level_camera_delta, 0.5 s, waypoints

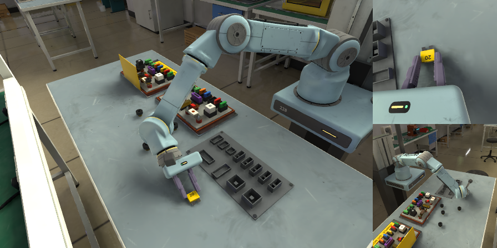R -34 517 325, 40 51 -76, -88 -1 -47, 28. Base. Camera 533, -4 65 76, 100 6 0

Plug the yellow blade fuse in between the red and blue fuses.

R502458504502496502472 B500500500
